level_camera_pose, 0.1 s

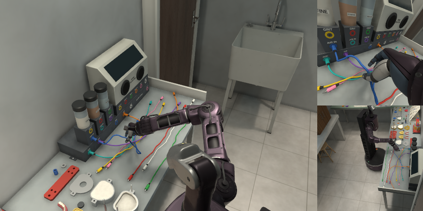R -147 892 884, -45 89 -7, -15 0 99, 13, tips 13 21 105, 13 58 105, 5 36 63, -8 34 55, -18 33 50. Base. Camera 1012, 0 62 79, 100 0 0
R463723471455589493485500599013t500500500i500500500m500500500r500500500l500500500 B500500500

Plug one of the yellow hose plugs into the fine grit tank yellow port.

R463721470455589491480500598013l500500499
